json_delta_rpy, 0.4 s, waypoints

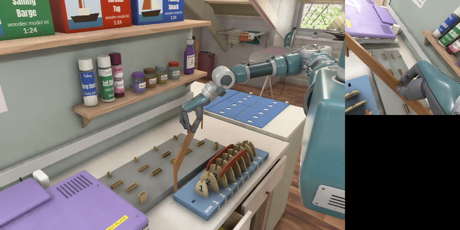R 465 -280 234, -2 10 -99, 91 41 2, 0, tips 17 38 125, 20 55 127, 4 52 124, -12 48 122, -29 59 109. Base. Camera 146 503 686, 41 -81 -42, -89 -45 0

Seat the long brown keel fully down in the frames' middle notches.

{"arm": {"position": {"x": -22.1, "y": -15.3, "z": 1.0}, "rotation": {"roll": 1.5, "pitch": -0.5, "yaw": 26.6}, "thumb": {"thumb_x": -0.8, "thumb_y": 24.4, "thumb_z": -10.3}, "index": {"index_x": -0.2, "index_y": -10.5, "index_z": -3.8}, "middle": {"middle_x": -0.4, "middle_y": -3.0, "middle_z": -1.4}, "ring": {"ring_x": 0.7, "ring_y": -3.3, "ring_z": -1.6}, "little": {"little_x": 0.0, "little_y": -0.6, "little_z": 0.0}}, "base": {"forward": 0.0, "left": 0.2, "turn_left": 0.0}}
